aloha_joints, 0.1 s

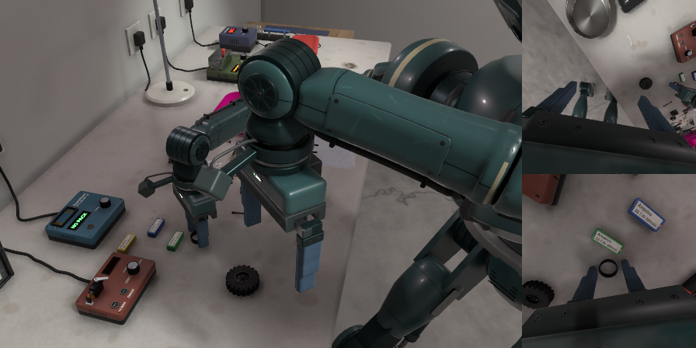R joints 49 59 -48 97 71 -97 29, 457 -358 15, 0 0 -100, 0 -100 0, 44. L joints 120 6 -98 67 -61 97 -119, 481 -8 288, 0 0 -100, 0 -100 0, 110. Torso joints 261. Camera 691 344 684, -39 -71 -58, -88 48 -1
[2.089, 0.108, -1.709, 1.173, -1.066, 1.700, -2.079, 1.00, 0.854, 1.034, -0.846, 1.693, 1.242, -1.693, 0.512, 0.40, 0.261]

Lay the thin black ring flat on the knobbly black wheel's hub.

[2.089, 0.108, -1.709, 1.173, -1.066, 1.700, -2.079, 1.00, 0.852, 1.034, -0.847, 1.693, 1.240, -1.691, 0.512, 0.38, 0.261]
